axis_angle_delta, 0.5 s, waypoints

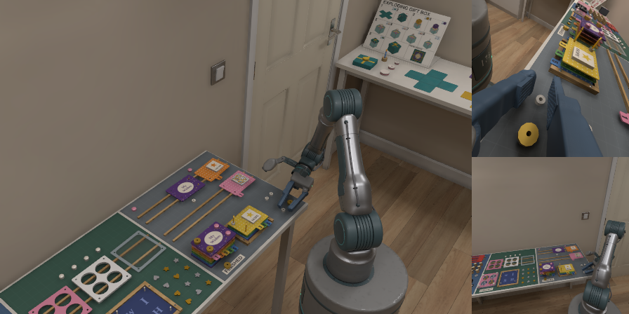R 313 -193 835, 25 86 -44, 97 -21 13, 23. Base. Camera 90 1227 2148, 22 -76 -61, -95 -31 4

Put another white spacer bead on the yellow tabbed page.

position: 0.1 0.1 -1.6; gripper: 1.8
base: 0.0 0.0 0.0
